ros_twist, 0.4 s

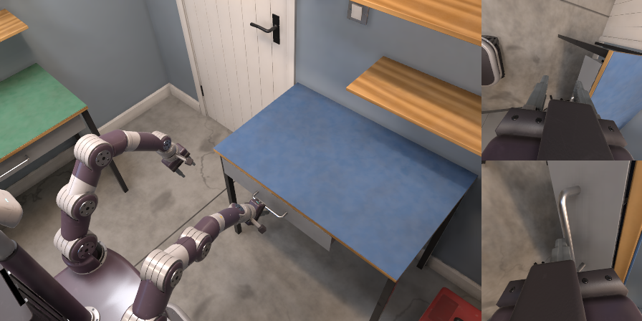R 690 -41 662, 71 -1 -71, 71 -1 71, 0. L 544 244 845, 31 0 -95, 95 0 31, 52. Base. Camera 68 -708 2066, 40 51 -76, 71 -70 -9

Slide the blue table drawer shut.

right_twist: {linear: {x: 0.015, y: 0.000, z: 0.000}, angular: {x: 0.00, y: -0.01, z: 0.00}}
right_gripper: {position: 0.000}
left_twist: {linear: {x: 0.000, y: 0.000, z: 0.000}, angular: {x: 0.00, y: 0.00, z: 0.00}}
left_gripper: {position: 0.052}
cmd_vel: {linear: {x: 0.000, y: 0.000}, angular: {z: 0.000}}
